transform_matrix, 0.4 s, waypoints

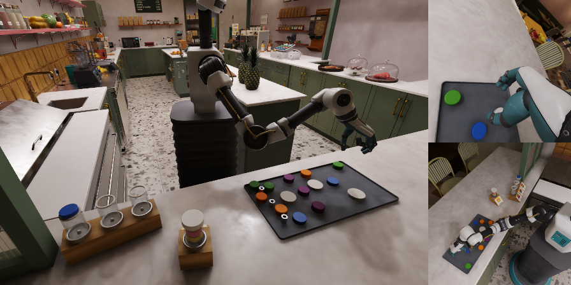R 528 -454 148, 0 0 -100, 95 -31 0, 55, tips 15 12 124, 24 81 126, 6 82 125, -10 40 66, -21 39 60. Base. Camera -47 -1124 580, 5 87 -48, 100 -7 -2
matrix: 0.309 0.951 0.000 0.528 0.951 -0.309 -0.002 -0.454 -0.002 0.001 -1.000 0.148; gripper: 0.055; thumb: 0.015 0.012 0.124; index: 0.024 0.081 0.126; middle: 0.006 0.082 0.125; ring: -0.010 0.040 0.066; little: -0.021 0.039 0.060
base: 0.000 0.000 0.000

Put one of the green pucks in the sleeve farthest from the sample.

matrix: 0.185 0.983 0.004 0.543 0.983 -0.185 0.005 -0.379 0.005 0.003 -1.000 0.062; gripper: 0.054; thumb: 0.015 0.011 0.124; index: 0.024 0.082 0.126; little: -0.021 0.039 0.059
